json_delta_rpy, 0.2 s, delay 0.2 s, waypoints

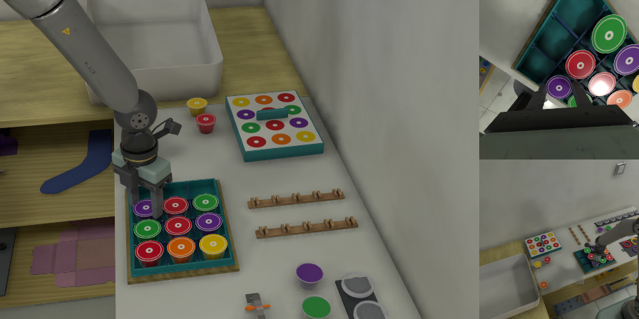R 444 13 45, 0 0 -100, 71 -71 0, 51. Camera 471 -909 843, 14 79 -60, 99 -17 1

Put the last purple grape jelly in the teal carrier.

{"arm": {"position": {"x": 0.0, "y": 0.0, "z": -2.0}, "rotation": {"roll": -0.1, "pitch": -0.1, "yaw": -0.1}, "grip": 0.45}}
